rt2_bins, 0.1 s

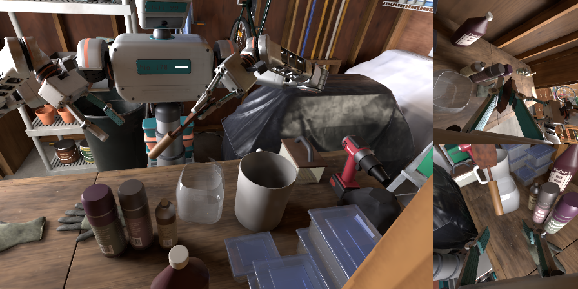R 465 -166 272, 27 67 -69, 93 -37 0, 75. L 552 84 356, 53 -73 -43, -30 -64 71, 12. Camera 1094 -1 642, -79 19 -58, 20 98 5

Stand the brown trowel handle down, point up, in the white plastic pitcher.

0 128 126 128 128 128 128 121 134 142 137 132 127 126 255
